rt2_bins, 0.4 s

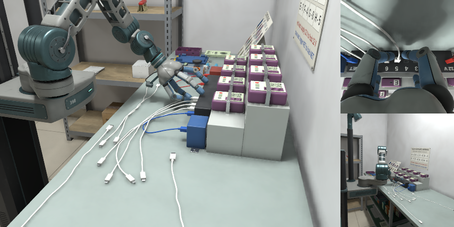R 523 222 852, 71 3 -71, 47 73 50, 86, tips 0 -22 157, 28 0 158, 0 83 157, -87 0 158. Base. Camera 743 -795 1276, -26 86 -44, 96 28 -1

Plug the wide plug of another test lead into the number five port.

0 128 130 126 128 128 128 118 128 128 128 128 128 128 128 128 128 128 128 128 128 128 128
